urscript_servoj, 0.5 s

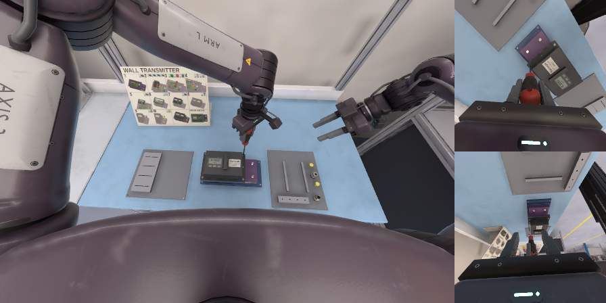R joints 103 79 -106 94 -73 42 20, 447 -326 263, 0 67 -75, -100 0 1, 48. L joints 124 -9 -128 89 -45 33 -129, 455 -75 225, 1 0 -100, -64 76 -1, 33. Torso joints 864. Base. Head 0 60. Camera 121 -4 692, 49 0 -87, 0 -100 0
servoj([1.8033, 1.3789, -1.8576, 1.6409, -1.2796, 0.7377, 0.3553]) # right
rq_move(145) # right
servoj([2.1599, -0.1636, -2.2420, 1.5574, -0.7920, 0.5803, -2.2532]) # left
rq_move(179) # left
set_torso([0.864])
set_base([0.000, 0.000, 0.0000])
set_head([0.0014, 1.0511])

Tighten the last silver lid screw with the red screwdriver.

servoj([1.8039, 1.3801, -1.8570, 1.6435, -1.2797, 0.7368, 0.3566]) # right
servoj([2.0726, -0.0972, -2.1127, 1.5350, -0.9828, 0.5079, -1.6427]) # left
rq_move(255) # left
set_base([0.000, 0.000, 0.0002])
